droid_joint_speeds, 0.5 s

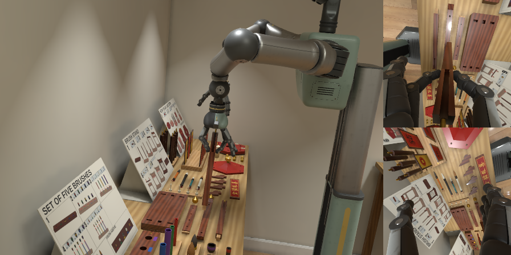R joints 116 52 -123 123 -68 -2 -3, 484 -260 361, 17 1 -99, -93 34 -16, 126, tips 0 -75 145, 23 74 147, 0 74 147, -23 74 147. L joints 98 39 -113 120 -71 -4 -9, 432 176 293, 0 0 -100, 100 3 0, 17, tips 0 18 145, 23 -79 145, 0 -17 146, -23 -87 141. Torso joints 933. Base. Camera 324 1610 743, 13 -96 -25, -98 -16 9

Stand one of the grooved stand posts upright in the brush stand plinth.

[0.00, 0.00, 0.00, 0.00, 0.00, 0.00, 0.00, 0.00, 0.000, 0.000, 0.000, 0.000, 0.000, 0.000, 0.000, 0.000, 0.000, 0.000, 0.000, 0.000, 0.11, -0.46, -0.04, -0.64, 0.08, 0.34, -0.18, 0.99, 0.000, -0.021, -0.009, 0.000, 0.002, 0.000, 0.000, 0.032, -0.020, 0.000, 0.000, 0.000, 0.000, 0.000, 0.000, 0.000]
